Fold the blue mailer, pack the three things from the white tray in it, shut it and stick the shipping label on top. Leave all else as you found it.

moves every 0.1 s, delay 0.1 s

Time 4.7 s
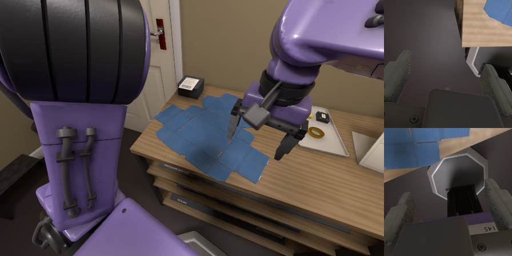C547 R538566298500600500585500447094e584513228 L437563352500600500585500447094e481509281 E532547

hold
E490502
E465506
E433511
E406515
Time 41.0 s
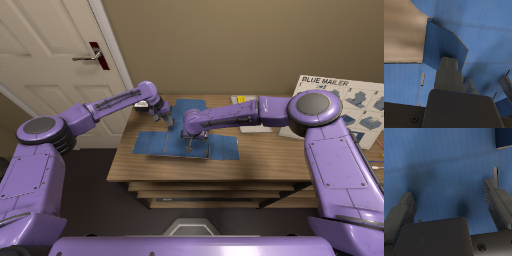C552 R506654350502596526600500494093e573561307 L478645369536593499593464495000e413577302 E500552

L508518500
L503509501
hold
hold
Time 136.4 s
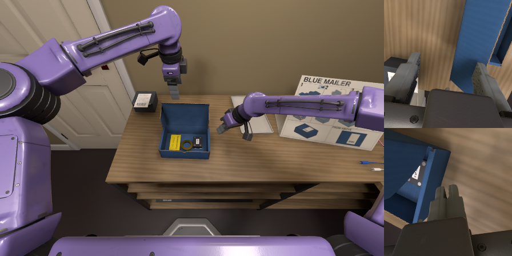C552 R535633350457589514582532547000e608544286 L491588363502599513493513401072e426541298 E500552

R499523558504478517500 L515511501
R498516539504485512500
R497507518
hold
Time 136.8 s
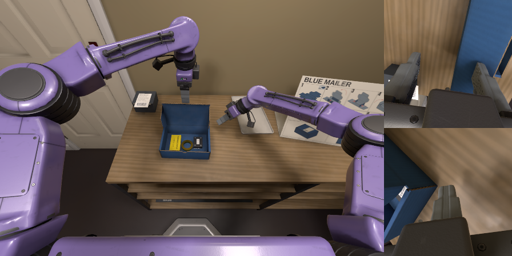C552 R537640367439579504561544566000e607568294 L498592363500599514493514401072e435543300 E500552

hold
R498499500
L500501501
hold
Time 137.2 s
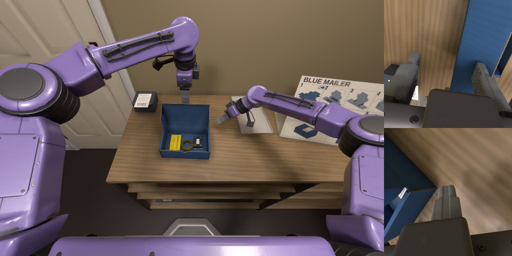C552 R536640368439579505560543567000e606569295 L498592364501599514493514401072e435543300 E500552

hold
R498499499
hold
hold
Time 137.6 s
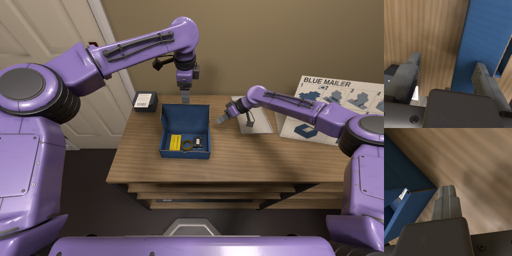C552 R536640368439579505561543567000e606568295 L498592364501599514493514401072e435543300 E500552

hold
L498507489500498500500
L497513477500497500500
L496519470500497500500
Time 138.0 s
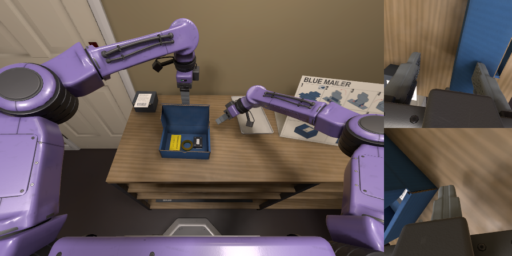C552 R536640368439579505561543567000e606568295 L498593361501599514494514401072e434543300 E500552

L497520470e479500496
L497521470502500500500e480501496
R497501501 L498520470503500500500e481500495
R481504501500499500500 L498520469504500500500e482498494
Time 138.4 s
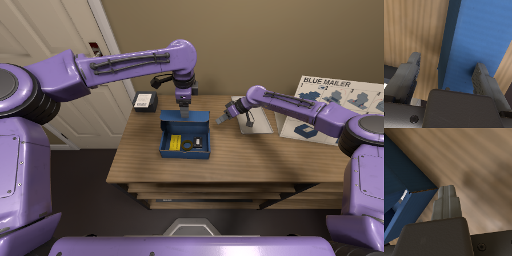C552 R536640368439579505561543567000e606568295 L497600350501599516496516401071e426542298 E500552

R463506502500498500500 L498520470505500500500e485498494
R450508502 L498522471505500500500e487499495
R446508502500499500500 L498524474505500500500
R446507501500499500500 L499526476505500500500
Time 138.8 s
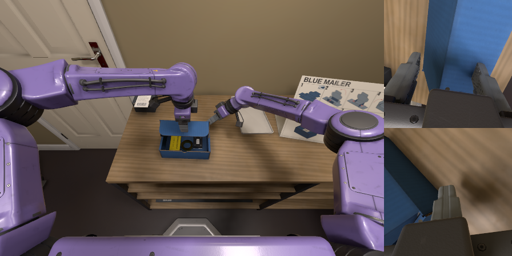C552 R522642369439579503559543568000e599569299 L496608339501597522497522403072e420541296 E500552

R447507500 L499527479505500500500
R447505499 L499523488
R449504498 L500517497502501500500
R463502495e478503506 L500514503e501508504
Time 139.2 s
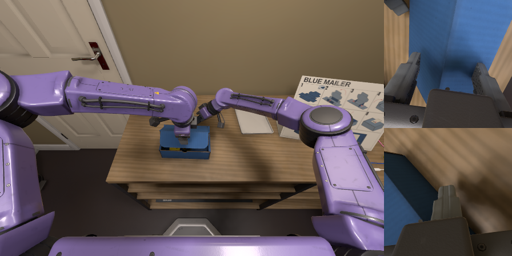C552 R502645369439579502558543569000e586571305 L496617333501596528497528404072e418541296 E500552

R479501492 L500512505502500500500e501510505
R493500493 L500508504e500506503
hold
hold
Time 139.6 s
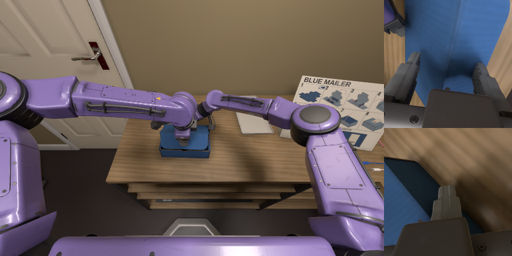C552 R495645366439579503559543569000e580571306 L496621334501596529497529404072e418544297 E500552

hold
L500501501
L500501502500500500500
L500504509499500500500
L499506515498500500500
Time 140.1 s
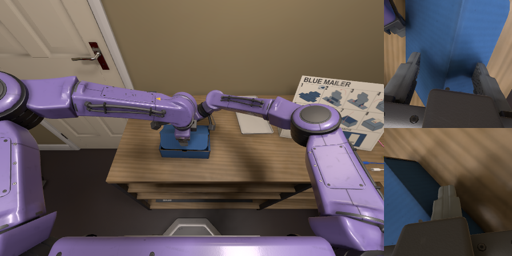C552 R495645366439579503559543569000e580571306 L496621334501596529497529404072e418544297 E500552

L499509518497499500497
L500509516496500500500
L500511510496500500500
L500513504496500500500
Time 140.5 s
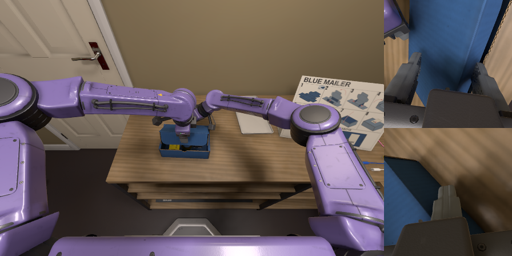C552 R495645366439579503559543569000e580571306 L496623339501597524497524403069e420547299 E500552

L500515499496499500500
L499517497495500501500e502512505
L499517496495500501500
L499516494495500500500
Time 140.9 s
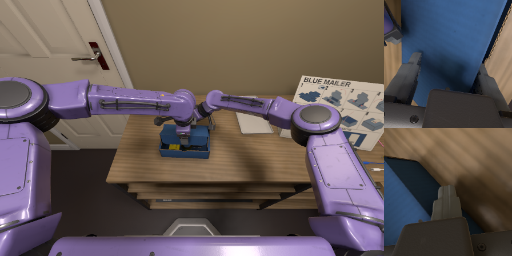C552 R495645366439579503559543569000e580571306 L496628339501598518497518402069e421550300 E500552

L500513491492500500500
L499512489488500500515
L500511488484500501500
L500512489483500501521
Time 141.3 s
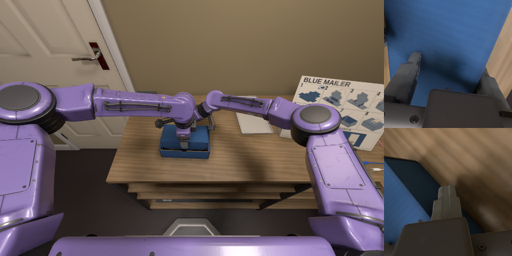C552 R494645366439579503559543569000e580571307 L496632337500599510497510401073e421552301 E500552

L500509493488500500500
L500508496493500500500
L500508497
L500507498497500500500
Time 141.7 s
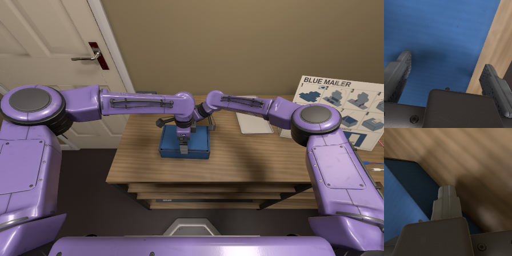C552 R495645366439579503559543569000e580571306 L496635334500600495497495400094e423555302 E500552

L500506498
hold
hold
R520492511 L494482499499494499494e492493496
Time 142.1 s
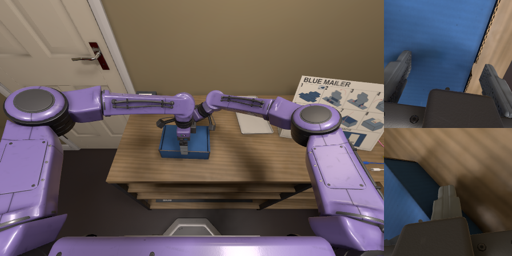C552 R495645366439579503559543569000e581571306 L496637334500600494497494400094e424556303 E500552

R541482520500499500500 L486464499499488498480e481482489
R557473518 L473460500500477496500e465479481
R560470507 L463471499501469494485e456482475
R560468498500500499500 L456483499501463493500e451489471
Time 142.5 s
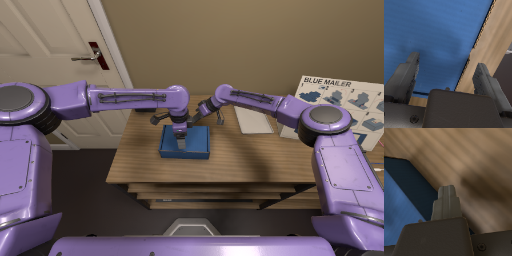C552 R507640371439579503558543569000e586570304 L491627333503600495511494401074e417551299 E500552

R560468493502499497510 L454489500501462493485e451494468
R561471488507496491508 L454491500501462493500e454498466
R562475484512492483500 L454491500502462493485e456500463
R559480481517490476505 L454490501502462493500e459502461
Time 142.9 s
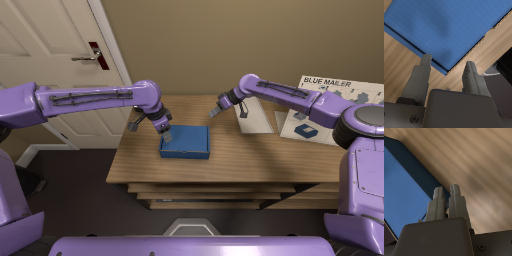C552 R529628369442581505559538571006e602562297 L475622334514599501555493417044e399548288 E500552

R555483479520488471512 L453490501502462493486e462506459
R552485479522488469500 L453491501501462493500
R552485480522487469506e524476463 L453491501501462493485
R552484481522487469500e524482462 L453491502502462493500
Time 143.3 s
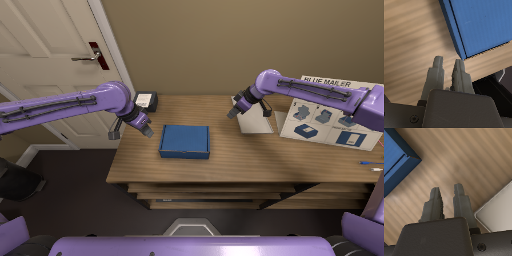C552 R550621363469593520554500584018e613550284 L457618334520597512587488452015e384550273 E500552

R553483481522487469506e525491461 L456492502502464493500
R551482481523488468500e527499459 L470495501501476496500
R547482482522488470500 L486498500500489498500
R531487488515492480500 L497499500
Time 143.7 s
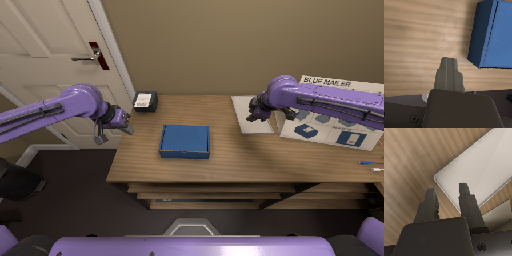C552 R570615356500589545532458585030e623546270 L442615335521595523598480493000e376557259 E500552

R515494495507496490500
L500500501500500501500
hold
R499500500
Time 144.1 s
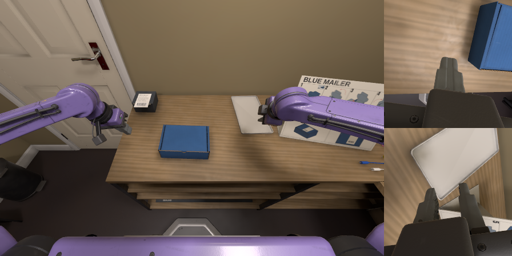C552 R577612353511581557517442580030e628548262 L441615335521595524598480495000e375557258 E500552

hold
hold
R501501500
R502501499 L500499499
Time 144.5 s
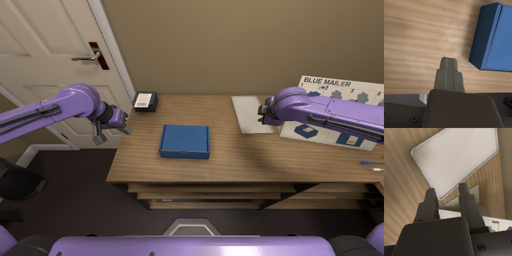C552 R577612353512581557517442580030e628548263 L441615335520595524598480495000e375557258 E500552

hold
hold
hold
hold
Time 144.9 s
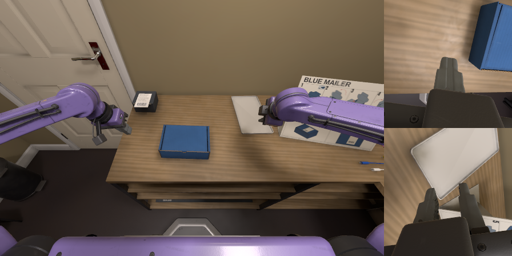C552 R578612352512581557517442580030e628549262 L441615334520595524598480495000e375557258 E500552

hold
B500500504
B500500514
B500500528
R498499500 B500500541
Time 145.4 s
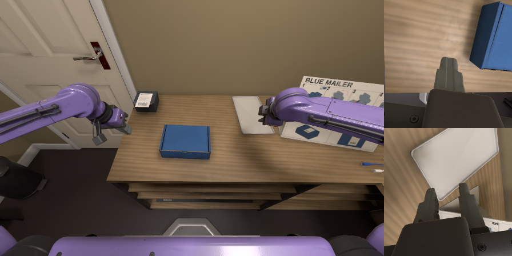C552 R578612352512581557517442580030e628549262 L441615334520595524598480495000e375557258 E500552

L498501499 B500500552
R498499501 B500500560
L499500499 B500500567
B500500572
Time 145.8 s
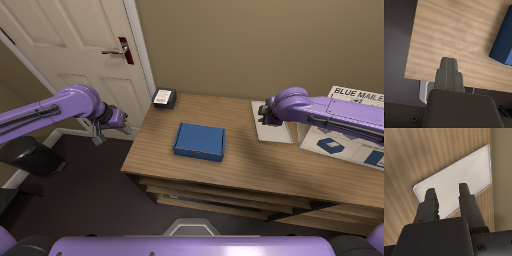C552 R578612353512581557517442580030e628548262 L441615334520595524598480495000e375557257 E500552

B500500576
R499500500 L499500500 B500500576
L499500500500499500500 B500500574
B501500569
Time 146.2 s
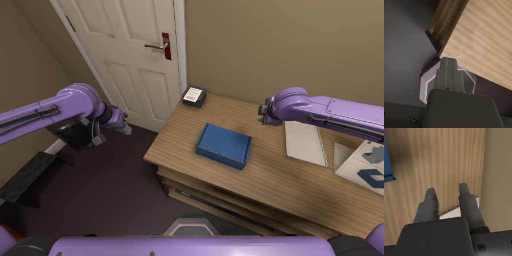C552 R578612353512582557517442580030e628548262 L441615334520595524598480495000e375557257 E500552

B501500563
R501500500 B500500555
L501500500 B500500544
R501499499 B500500532
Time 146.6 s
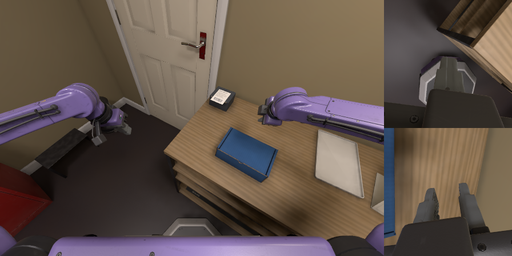C552 R577612353512582557517442580030e628548262 L441615334520595524598480496000e375557257 E500552

R502500499 L502499500 B500500520
L502500501500501500500
R502500499
L501500500
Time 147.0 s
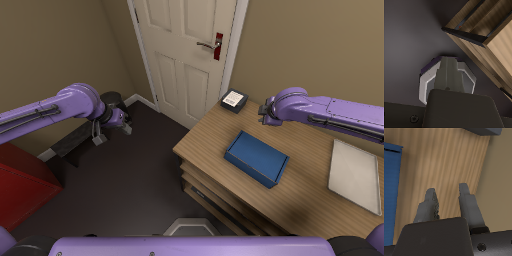C552 R578612353512581557517442580030e628548262 L441615334521595524598480496000e375557258 E500552

hold
hold
R498500503501501499500
R490502516508507496500
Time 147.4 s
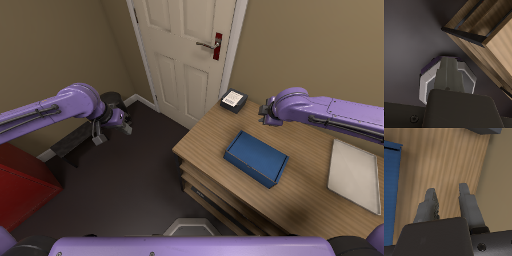C552 R578612352512581557517442580030e628549262 L441615334521595524598480495000e375557258 E500552

R480503532516512492500
R471504542521516490500e446475560
R467504545523517489500e435484564
R467504545523517490500e428495561
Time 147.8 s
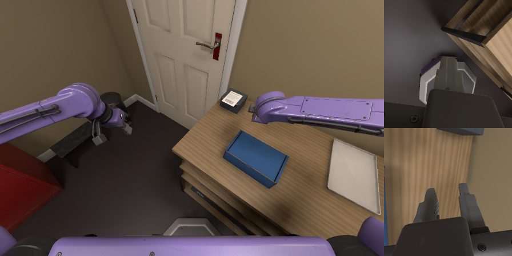C552 R572613362526570566521429567030e617541275 L441615334520595524598480495000e375557258 E500552

R468503544524516490500e425506555
R468502543524517489500e421517549
R469502539523516490500e424526540
R477501526516511493500
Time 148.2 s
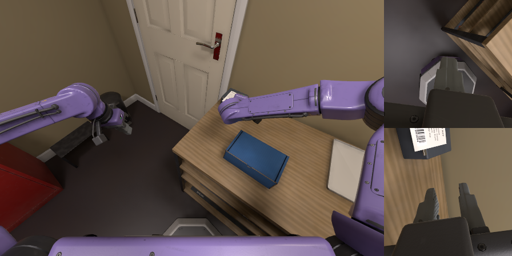C552 R561614378550545575522411539030e590542296 L441615334520595524598480495000e375557258 E500552

hold
R498499502
hold
hold
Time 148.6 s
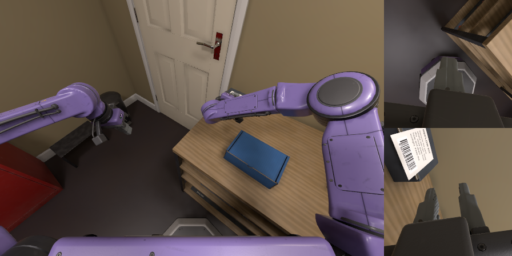C552 R556614385559531574519405524030e577547302 L441615334521595524598480495000e375557258 E500552

hold
hold
R499499500
hold
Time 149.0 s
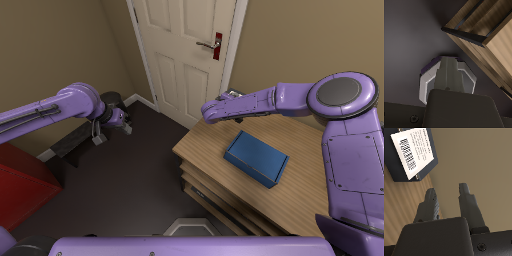C552 R555615385559531575519405524030e576547302 L441615334521595524598480495000e375557258 E500552

hold
hold
R493517508503500498500
R488533515506500495500
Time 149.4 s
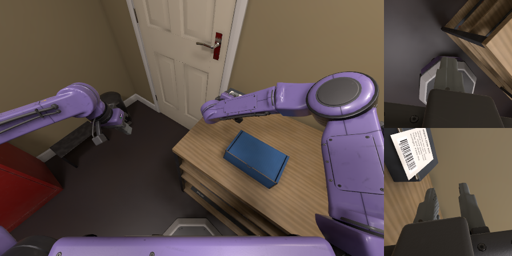C552 R555614385559531575519405524030e576547302 L441615334521595524598480495000e375557258 E500552

R485545521508499494500e467547515
R487544523508499494500
R499537526507499495500
R509526527506499495500
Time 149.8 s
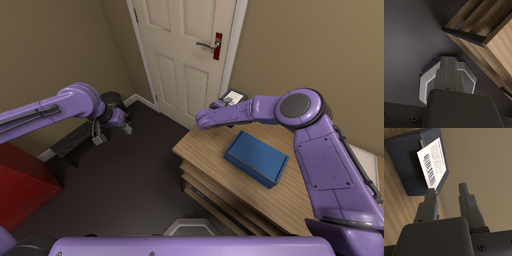C552 R551628391561521577513402516030e565562307 L441615334521595524598480495000e375557257 E500552

R514515523
R512507516
R506502509
R503501503500500500500
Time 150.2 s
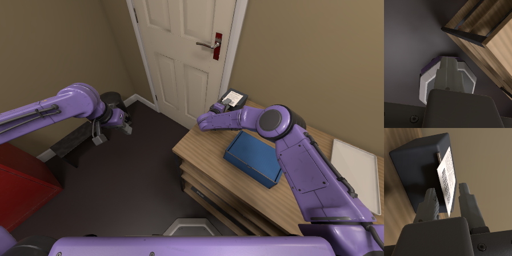C552 R554635400561514578509401511030e561573308 L441615334521595524598480495000e375557258 E500552

hold
R500500500
hold
R500499500500500500470
hold
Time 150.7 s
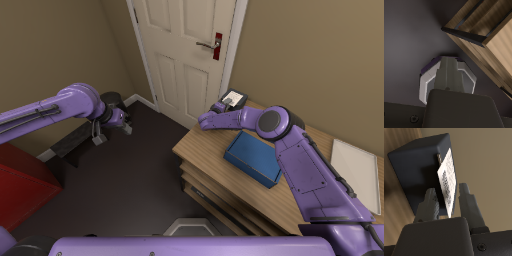C552 R555636401561514578508401511030e560573308 L441615334521595524598480495000e375557258 E500552

hold
hold
hold
hold
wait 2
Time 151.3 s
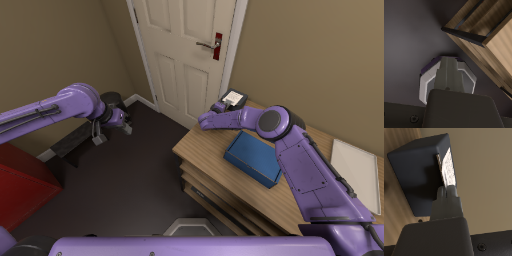C552 R555635401561514578508401511000e561573308 L441615334521595524598480495000e375557258 E500552

hold
hold
R501500500
hold
hold
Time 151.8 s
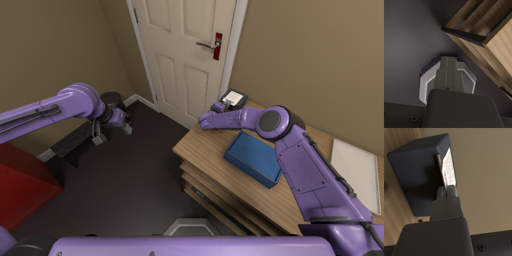C552 R555636401561514578508401511000e561573308 L441615334521595524598480495000e375557258 E500552

R501495500499500501500
R502490501497500502500
R502486501496500503500
R502486501495500504500e511485500
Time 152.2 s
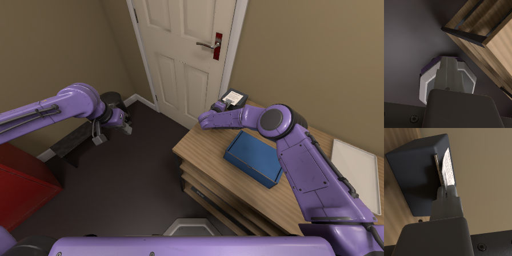C552 R555634401561516578510401512000e561571308 L441615334521595524598480495000e375557258 E500552

R501485501496500504500
R501482501496500504500
R501468501495500504500
R503452498493499504500e522461492
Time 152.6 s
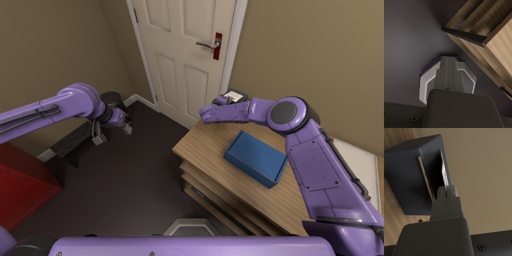C552 R556628401560523577514403518000e565565307 L441615334521595524598480495000e375557258 E500552

R509446487490496506500e537450485
R515451473487493507500e551446476
R520462459483490509500e562449466
R523470450481487509500e569459457
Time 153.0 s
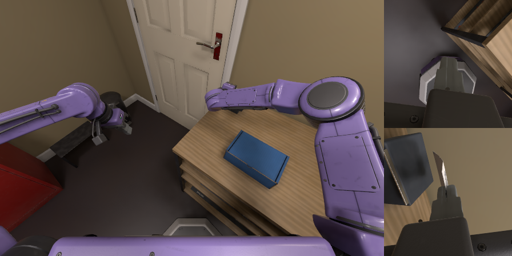C552 R558611397555536576520407530000e578548302 L441615334521595524598480495000e375557258 E500552

R524477446480486509500e572472450
R524479444481486509500e570485445
R525480443480486509500e566496442
R525480443480486509500e562507440
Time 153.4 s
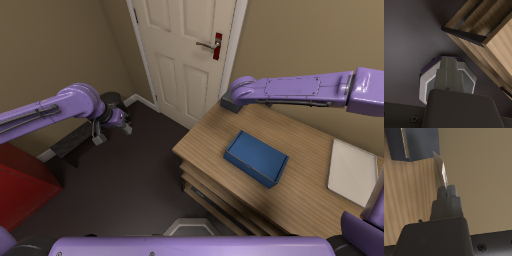C552 R567601378536559572522419555000e603536285 L441615334521595524598480495000e375557258 E500552

R524480443480486509500e555517441
R522482446481486509500
R515488463486490506500
R507495482
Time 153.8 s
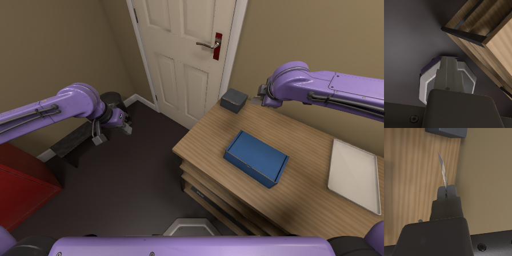C552 R576593358516578561518437576000e624541264 L441615334521595524598480495000e375557258 E500552

hold
hold
hold
hold
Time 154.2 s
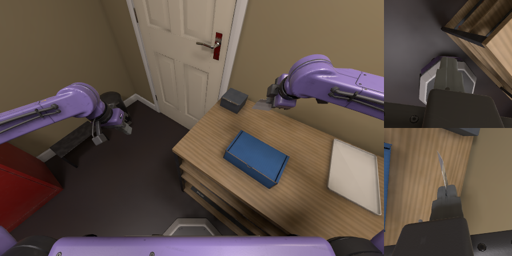C552 R577591353512582556516442580000e627543259 L441615334521595524598480495000e375557257 E500552

hold
hold
R501500500
hold
